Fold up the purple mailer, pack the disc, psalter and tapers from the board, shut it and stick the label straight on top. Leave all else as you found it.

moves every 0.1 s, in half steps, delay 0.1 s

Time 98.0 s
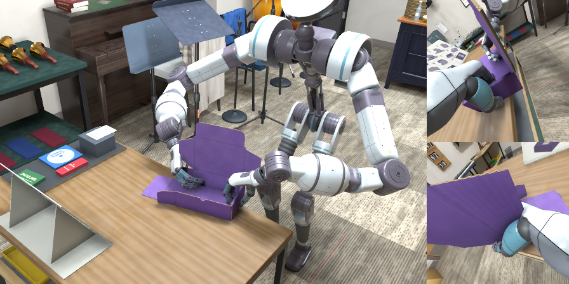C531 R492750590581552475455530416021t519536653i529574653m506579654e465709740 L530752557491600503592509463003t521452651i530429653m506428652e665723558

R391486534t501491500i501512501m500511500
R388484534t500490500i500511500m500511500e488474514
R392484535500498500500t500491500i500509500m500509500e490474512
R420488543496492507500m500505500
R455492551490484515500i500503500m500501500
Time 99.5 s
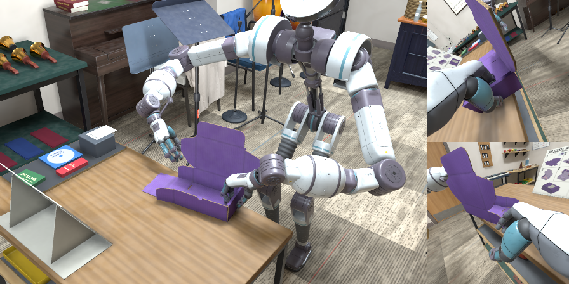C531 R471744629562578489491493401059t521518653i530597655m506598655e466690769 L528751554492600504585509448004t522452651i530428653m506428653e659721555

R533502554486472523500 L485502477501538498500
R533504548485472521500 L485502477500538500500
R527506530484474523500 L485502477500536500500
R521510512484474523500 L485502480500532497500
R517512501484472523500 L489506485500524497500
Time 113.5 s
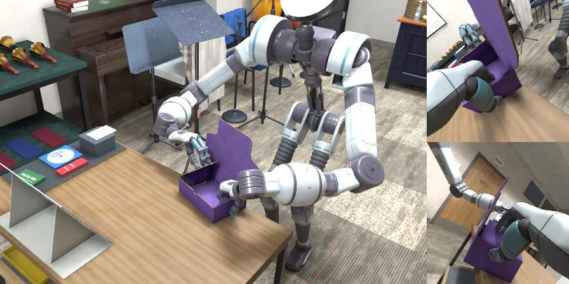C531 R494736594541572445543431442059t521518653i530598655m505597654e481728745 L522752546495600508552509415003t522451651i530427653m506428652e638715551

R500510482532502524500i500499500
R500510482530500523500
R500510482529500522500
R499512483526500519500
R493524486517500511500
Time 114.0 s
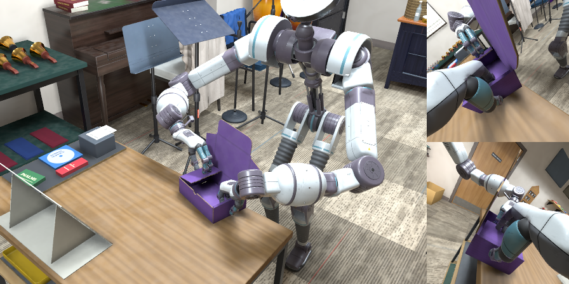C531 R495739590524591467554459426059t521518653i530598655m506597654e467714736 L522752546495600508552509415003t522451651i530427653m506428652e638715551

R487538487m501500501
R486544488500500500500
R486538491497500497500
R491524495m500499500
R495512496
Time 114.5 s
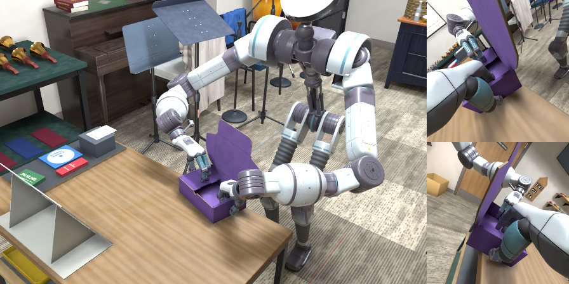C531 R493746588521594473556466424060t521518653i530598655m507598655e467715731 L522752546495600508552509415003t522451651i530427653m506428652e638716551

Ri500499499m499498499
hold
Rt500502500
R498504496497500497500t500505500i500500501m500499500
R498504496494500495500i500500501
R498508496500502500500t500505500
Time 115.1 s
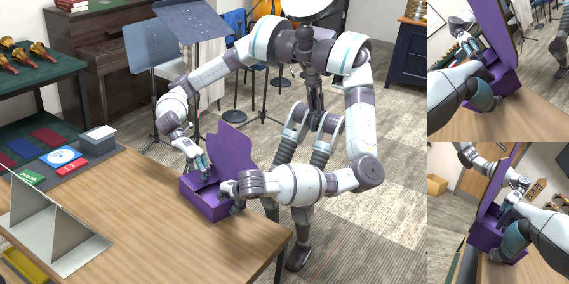C531 R492747588521593471556464425058t521520653i530598654m506598654e468716732 L522752546495600508552509415003t522451651i530427653m506428652e638716551

R498512496509502508500t500504500
R498514496515500510500t500504500
R500514497517500511500t500504499i500495499m500498499e484480479
R497512497515500510500i500494499e485480480
R496512499514500509500t500503499i500494499m500497500
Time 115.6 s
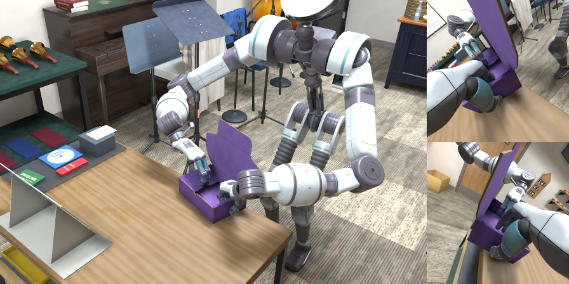C531 R492749588517596478557472422051t521526653i530597655m506597654e466714729 L522752546495600508552509415003t522451651i530427653m506428652e638715551

R496512499514500509500
R497510500511500509500t500502500
R497510500509500508500t500502500i500497500m500498500
R496510502510500506500t500502500i500497500
R496508499t500502500i500497500m500498500
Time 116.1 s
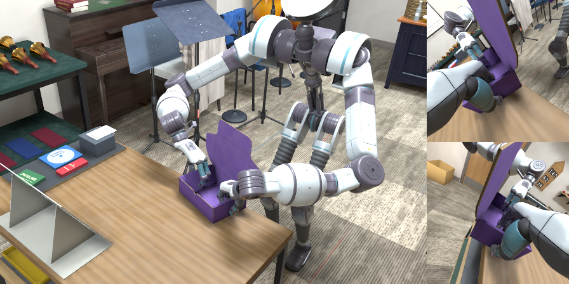C531 R492752589508599488558486420043t522530652i530592654m506594654e464711725 L522752546495600508552509415003t522451651i530427653m506428652e638715551

Rt500502500i500497500
R497502497t500502500i500497500m500498500 L497502497500500500500
Rt500502500i500497500
Rt500502500i500497500m500498500 L498506499
R500502500t500502500i500497500m500498500
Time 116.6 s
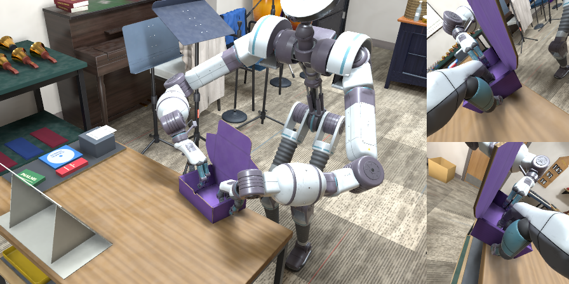C531 R491752589508599490559488420039t522532652i530591654m506592654e464711724 L522752546495600508552509415004t522451651i530427653m506428653e638715551

Rt500502500i500497500
Ri500496500m500498500
Rt500503500m500498500 L501512498
Rt500504499i500495499m500497499 L501522498
Rt500505499i500495499 L503524500
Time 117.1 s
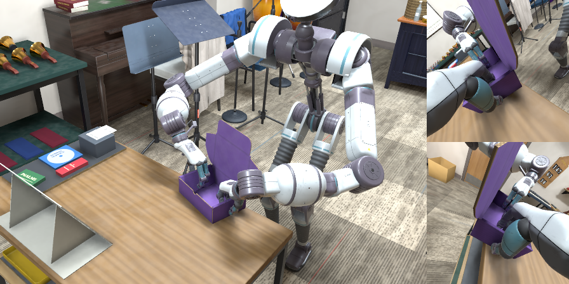C531 R491752589508599490559488420035t522534653i530589655m506590654e464711724 L522752546494600508552509415003t522451651i530427653m506428653e638715551

Rt500506499i500494499m500497500
Rt501506499i500494499
Rt501507499i500494499m500497500
Rt501509498i500493499m500497499
Rt501510498m500497499
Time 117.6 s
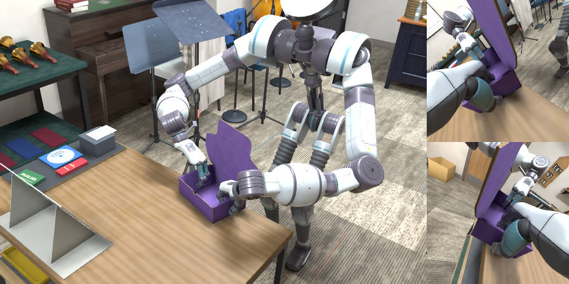C531 R491752589507599490558488420030t521536652i530586654m506587654e464711724 L522752546494600508552510415003t522451651i530427653m506428653e638715551

R498504499502500501500t502511497i500493498m500497499
R497510503506500505500t502512497i500493499m500497500
R495508506506500505500t502512497m500497500
R495500506t502511498i500492499m500497500
R495498506t502511497i499490497m500496499
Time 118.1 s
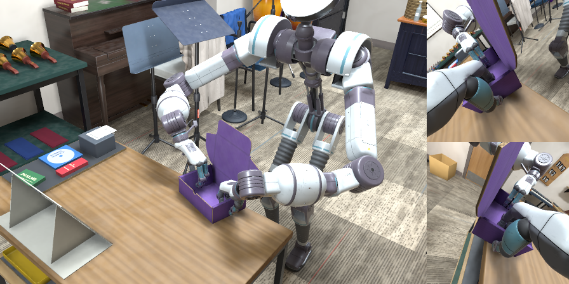C531 R491752590505600493559491420022t522541651i530583654m506584654e463710724 L522752546494600508552510415003t522451651i530427653m506428653e638715551

Rt502512497i499487497m500493498
Rt502512497i499487497m500493498
Rt502513496i500486496
Rt502514496i500486496m500493498
R496500502t502514495i500485496m500492498
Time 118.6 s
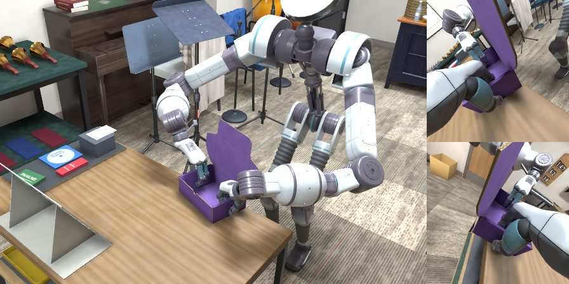C531 R490752591505600493559492420020t522543652i529583655m506583654e463710725 L522752546494600508552510415003t522451651i530427653m506428653e638716551

R496498502t502515495
R494496500t502516494i500484495m500492497
hold
Rt502517494i500483495m501491497
hold
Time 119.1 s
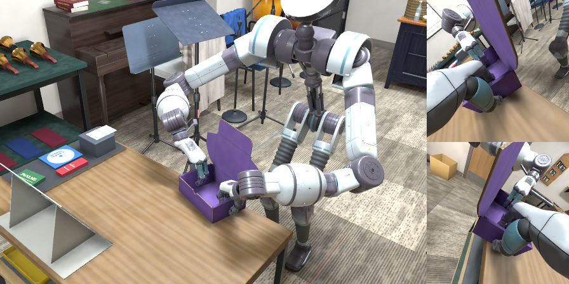C531 R490751591505600493559492420019t522544652i530582654m506583654e463710725 L522752546494600508552510415003t522451651i530427653m506428653e638716551

Rt502518494i499483495m500491497
hold
hold
hold
hold
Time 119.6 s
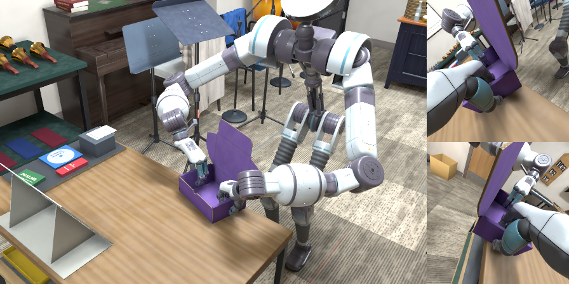C531 R490751591505600493559492420017t522544651i529581654m505581654e463710725 L522752546494600508552510415003t522451651i530427653m506428653e638716551

R496500499
R496498499t503519493i500484495m501491497
hold
R497498497
hold
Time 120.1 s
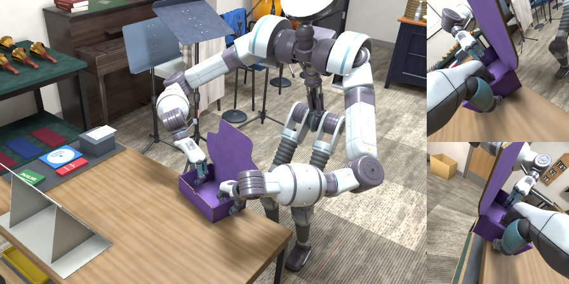C531 R490751591505600493559492420012t522546651i529578653m506578653e463709725 L522752546494600508552510415003t522451651i530427653m506428652e638716551

R498500499498500499500
hold
L500524500
hold
hold
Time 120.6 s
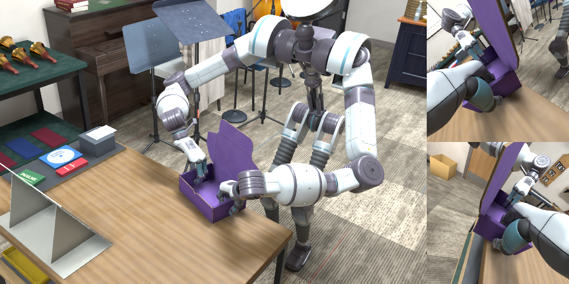C531 R490750591505600493559491420008t522547651i529576653m506576653e463709725 L522752546494600508552510415003t522451651i530427653m506428652e638716551

Rt502517494i500489497m500495498
hold
R500500497t502517494
R501498496t502518494i500489497m500495499
Ri500489496m500495498
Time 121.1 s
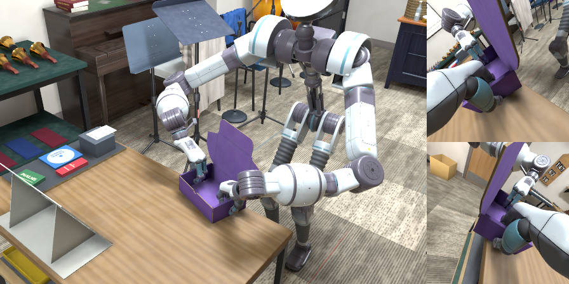C531 R490750592505600493559491420004t522549651i530573653m506574652e463709725 L522752546494600508552510415003t522451651i530427653m506428652e638716551

Ri500488496
Rt502519493m500494498
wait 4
R500510497
R500516497
R501522496
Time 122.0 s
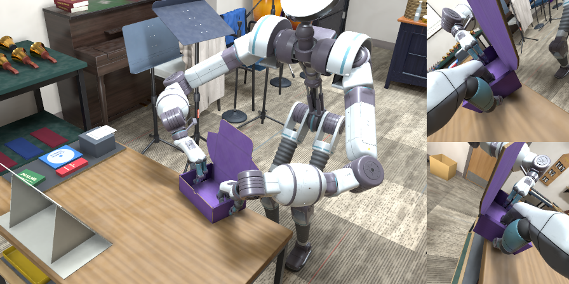C531 R490751592505600493559491420004t522548651i530572653m506573653e463709725 L522752546494600508552510415003t522451651i530427653m506428652e638716551

R501520496
R500516494
hold
hold
hold
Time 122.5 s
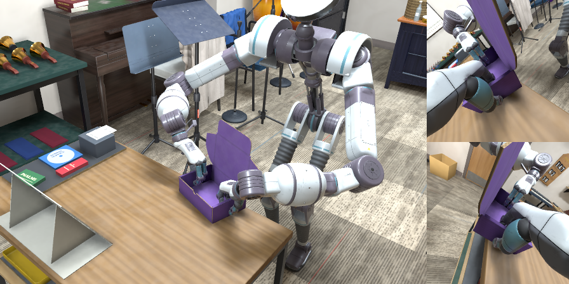C531 R490752592505600492559491420004t522548651i530572653m506573652e463710726 L522752546494600508552510415003t522451651i530427653m506428652e638716551

R501518496
R501524496
R501528496
R500532494t502520492i499487495m500496499
R500532494
hold
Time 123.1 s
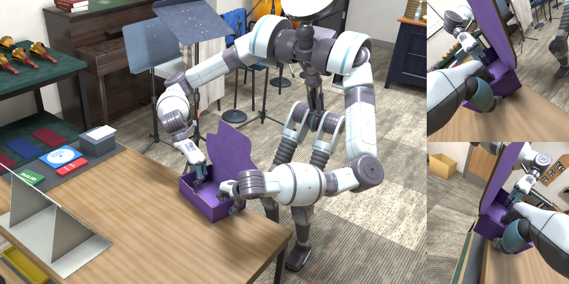C531 R490753592505600492559490420003t522549651i530572653m506573652e464711726 L522752546494600507552509415003t522451651i530427653m506428652e638715551

hold
hold
R502520494 L501516498
R502512494 L501508498
R501502496 L501502498
R500496494 L501498498
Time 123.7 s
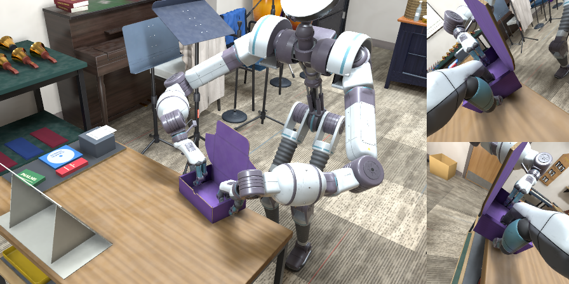C531 R490753592505600492559491420004t522548651i530572653m506573653e464711726 L522752546494600508552509415003t522451651i530427653m506428653e638716551

R497496495 L498496499500498500500
R493496496500498500500 L496498502500496500500
R486500498500496500500 L489498504500496500500
R480500496500494500500 L485500503500494500500
R472502492500494500500 L479500503500492500500
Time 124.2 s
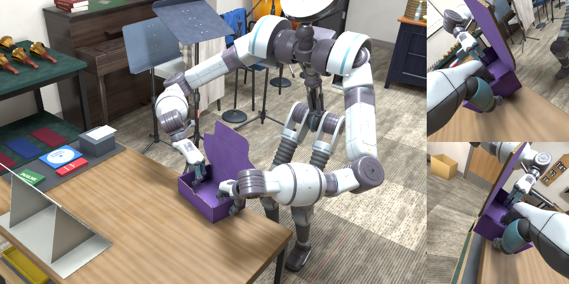C531 R488752591505600493560491420004t522548651i530572653m506573653e463710725 L521751545495600508554509416004t522452651i530427653m506428653e638715551

R466502490501492498500 L478502505500490500500
R461502491500492500500 L475502505500490500500
R456500490500490500500 L472502505500488500500
R454500490500490500500 L469500506500488500500
R452500489500490500500 L466500506500488500500
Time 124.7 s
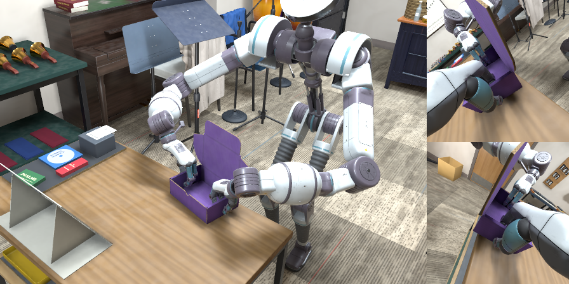C531 R479752589506600493565491425004t522548651i530572653m506573653e462709721 L515751546495600507561509421004t522452651i530428653m506428653e635716552

R453500487502490501500 L466500506502486501500
R453502487502490501500 L468502507502486501500
R455500488500490500500 L469500506499488502500
R458500488500490500500 L469500506499488502500
R459500489500490500500e494486469 L471498507499488502500
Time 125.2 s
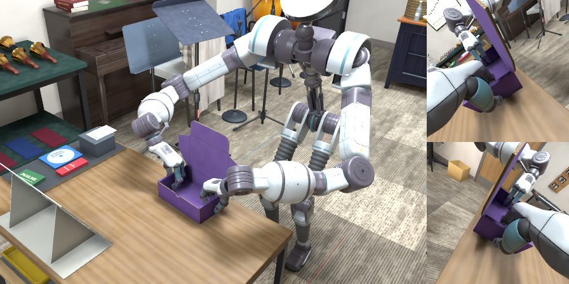C531 R467752586507600494572491431004t522548651i530572653m506573653e462708713 L507752547494600507570509429004t522452651i530428653m506428653e630717553

R462500489502492501500 L474500507500490500500
R469500490500492503500 L478500505500492500500
R475502492499494502500 L482502503500492500500
R484500494500496500500 L486500504499494502500
R490500497 L490498502499496502500
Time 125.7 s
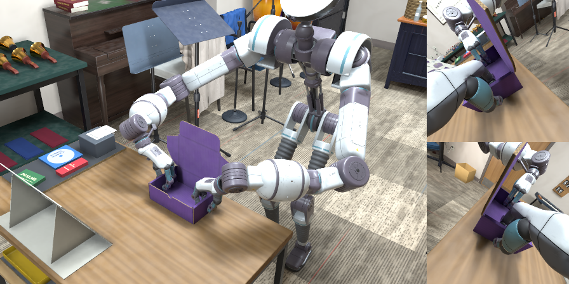C531 R457752584507600494577491437004t522548651i530572653m506573653e461706707 L501752548494600506576509435004t522452651i530428653m506428653e627717554

hold
L499500502
hold
hold
R500502500t502515495i499491497m500496498 L499510502
R500506500t501505498i500497499m500499499 L499518502
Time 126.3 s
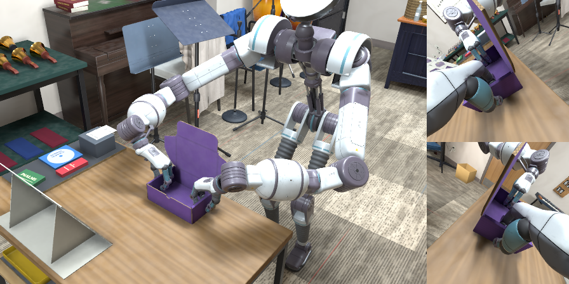C531 R456752583507600495577491437004t522548651i530572653m506573653e461705705 L499751548493600505577509437004t522452651i530428653m506428653e626718555

R501506498t500499500i501500500m500501500
Ri500501500
Ri500501500m500501500 L499516502
Rt501500500i500501500m500501500
Rt500498500i500503500m500503500
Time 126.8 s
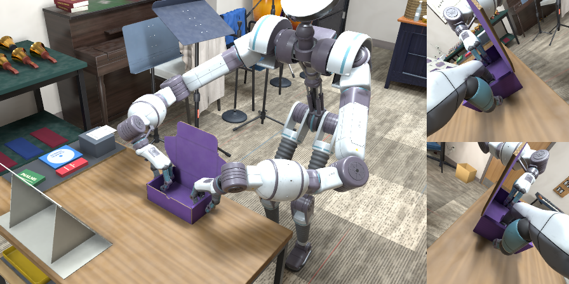C531 R456753583507600495577491437008t521546652i530574654m505574653e461706705 L499752548492600505577509437004t522452651i530428653m506428653e626718555

R498498499t500491500i500508500m500507500
R498468496t500485501i500511501m500510501
R497434495i500508501m500507501
R497414495t500493501m500504501
R500412494
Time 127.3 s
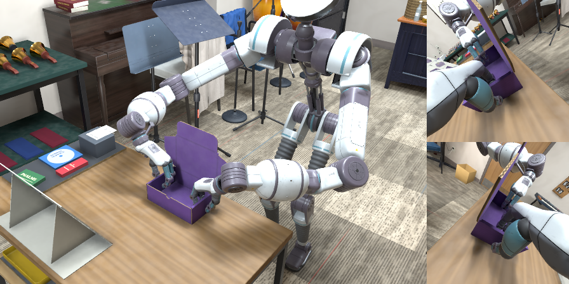C531 R456746583507600494577491437031t521533652i530584654m505584654e460703705 L499752548492600505577509437004t522452651i530428653m506428653e626718555

R513416490499500492500e486472488
R529426488498502480500
R544442485497504469500 Lt503479492i500513496
R555456484497504463500
R561464483497504461500
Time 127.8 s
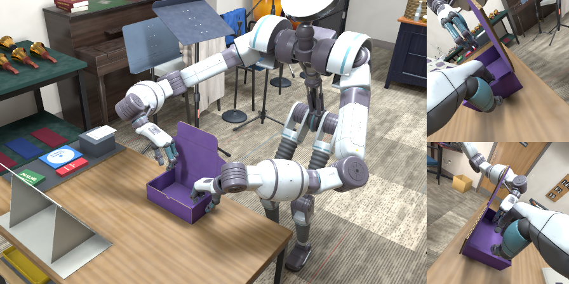C531 R462725580518598493575481436034t521531653i530585654m505585654e458699702 L499752548492600505577509437004t522452651i530428653m506428653e626718555

R562464482498504459500
R564464483496504458500
R564468486497504461500e518532500
R570474504497504469500
R576480525497502479500
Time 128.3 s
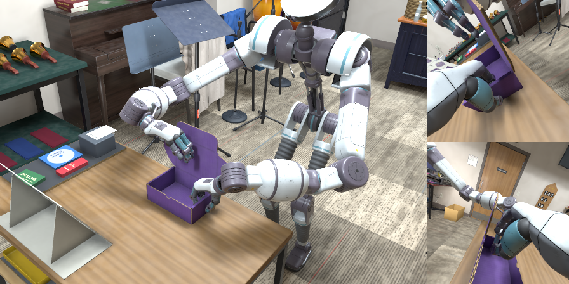C531 R480714576550586489561456434034t521531653i530585654m505585654e462707701 L499752548492600506577509437004t522452651i530428654m506428653e626718555

R578498547
R573514559500500494500e509524573
R562536563e510520579
R551552558t503500501
R537558544
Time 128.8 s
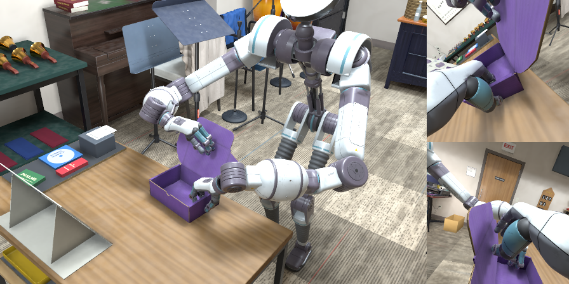C531 R500714588557581487556450434033t519532653i530585654m505585654e465713716 L499752549492600506577510436004t521451651i530429654m506426653e626718555

R522548529t504498501
R496512507t503497501
R468476489t503496501
R434456482
R412458486t501496500 Lt504480492m500509497
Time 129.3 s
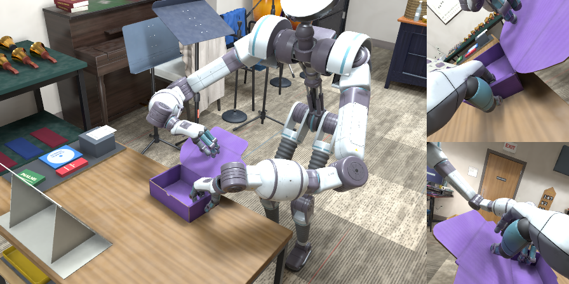C531 R502720594558581487556449434032t522532653i530585654m505585654e466715723 L499752549492600506577510436004t521451651i530428654m506426653e626718555

R396466496e477466478
R389474501t499499500e477466481
R387478504t498501500e480466478 Le507498498
R388478503t498502500e483468473
R390478504e483466467
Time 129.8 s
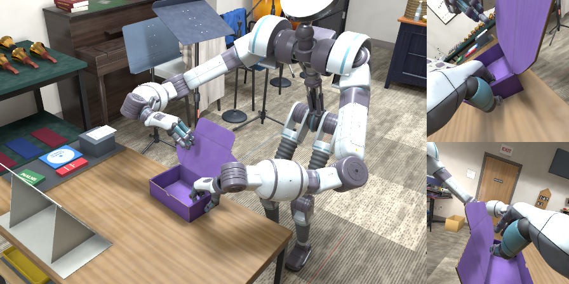C531 R476711593558580487556449435036t522529654i530585654m505585654e461708716 L499752549492600506577510436004t521451651i530428654m506426653e626718554

R395482504e483468465
R418486502e486472470
R443492499
R472496500 Lt505480492m500510496
hold
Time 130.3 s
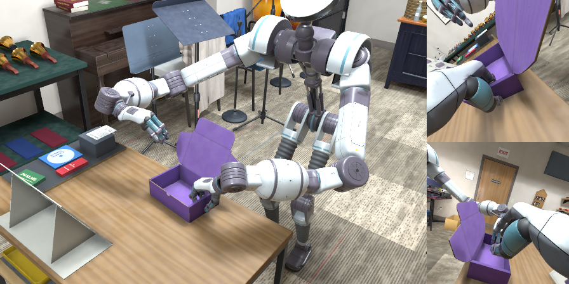C531 R453706594559580487556449435034t521531654i530585654m505585654e458700709 L499752549492600506577510436004t521451651i530428654m506426653e626717554

R498502499
hold
R496504502500500503500 L503514497t504485494i499509496m500507497
R489510522503500513500 L503512497t501495498i500503499m500503499
R480518546506502524500 L503508497t500501500i500499500m500499500
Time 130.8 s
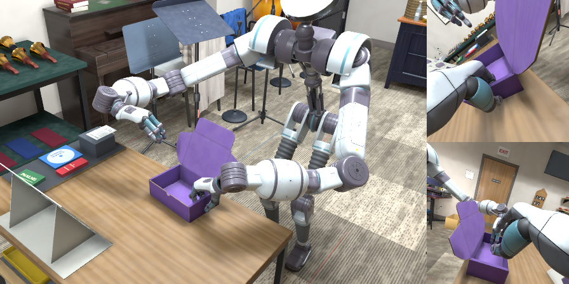C531 R452706595557581487556450434034t521531654i530585654m505585654e458700709 L499752549492600506576510436004t521451651i530428654m506426653e626717554

R474522565507502532500 L503504497
R472524573507502535500 L503502497t500501500i500499500m500499500
R472524573508502538500e492466582 L503500497t500501500
R475524568507502535500e493464577 Lt500503500i500498500m500497500
R481520554507502526500 Lt500510501i500493500m500493500
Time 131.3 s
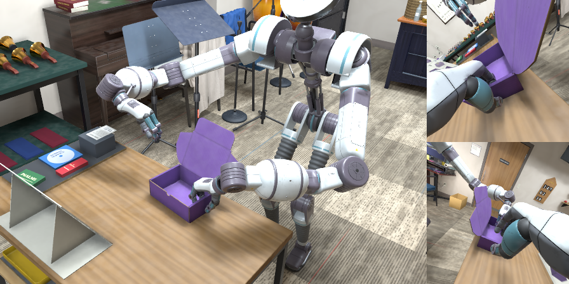C531 R444712611533594492566471431034t521531654i530585654m505585654e455694726 L499752549493600506577509436009t521454651i530426654m506424654e626717554

R485516537506500518500 L500496500t501512501i500492500m500492500
R492506516502500510500 L497466500t501510502m500495501
L497436500m500499501
R502500501 L494416500t500502501i499499501
L501414498500498500500
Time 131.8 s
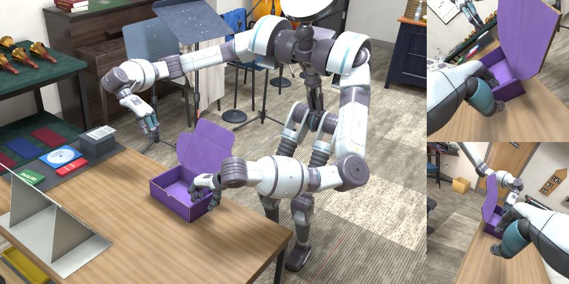C531 R440716619518598495569483430034t521531654i530585654m505585654e455690736 L499745548493600505577509437029t522467653i530418654m506416654e626715553

L523422488502496501500i500499500
L552438473503492503500
L576456459503488503500
L594472451503486503500e595492483
L601480449503486503500
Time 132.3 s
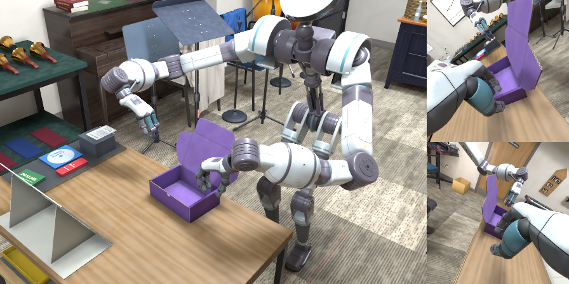C531 R440716620519598495569483430034t521531654i530585654m505585654e455690736 L508727544491599506580511441030t521467653i530417654m506417655e634710548

L599480450503486505500
L598480452503486505500
L599482450503484503500
L599480447503484503500
L599480447503486503500
